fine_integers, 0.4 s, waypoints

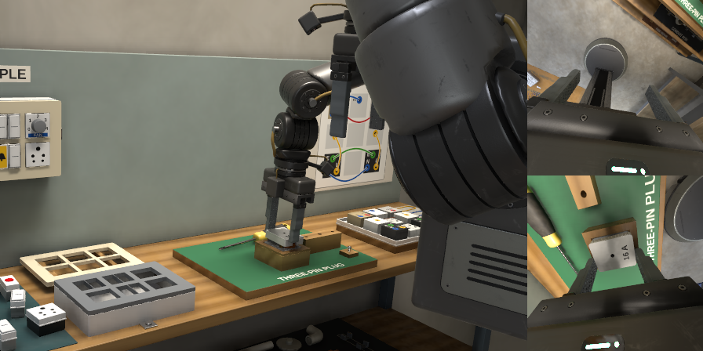R 589 -319 948, 5 2 -100, -96 28 -4, 64. L 313 -47 1228, 0 0 -100, 0 -100 0, 110. Camera -69 762 1344, 54 -81 -22, -82 -56 7
58889,-31859,94758,-18512,24780,-184,6368,31343,-4675,122755,31398,7,-19,11000

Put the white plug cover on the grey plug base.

59149,-31812,94101,-18289,24489,-100,5973,31294,-4777,122763,31411,24,-10,11000
